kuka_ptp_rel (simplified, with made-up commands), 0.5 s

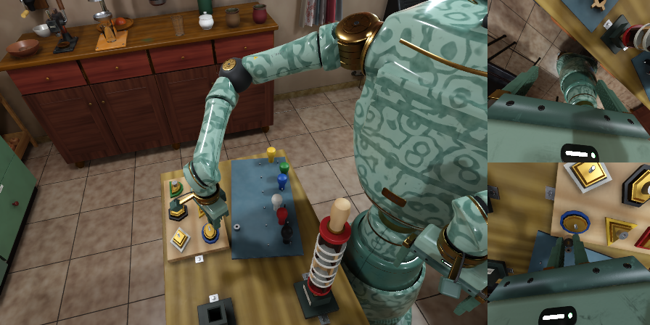R joints 71 50 -92 85 99 -82 63, 480 -316 91, -1 0 -100, -1 -100 0, 17. L joints 90 45 -104 142 102 -99 130, 282 157 220, 4 0 -100, 0 -100 0, 110. Torso joints 383. Base. Camera 687 140 810, -42 -58 -70, -78 63 -6

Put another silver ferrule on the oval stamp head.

R: PTP_REL {A1 -1.15, A2 -0.84, A3 0.81, A4 -4.96, A5 0.34, A6 1.43, A7 -4.77}
R: GRIP(0.3)
